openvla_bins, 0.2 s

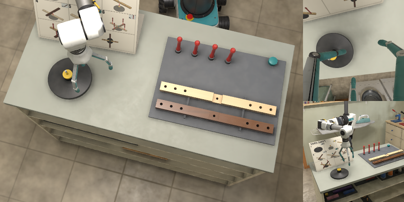R -241 -115 1396, 1 30 95, 61 76 -24, 122, tips 0 -31 199, 74 43 199, -74 43 199. Base. Camera 1422, -1 -29 -96

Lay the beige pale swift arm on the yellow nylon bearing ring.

167 133 128 128 133 146 177 128 128 128 128 128 128 128 128 128 128 128 128
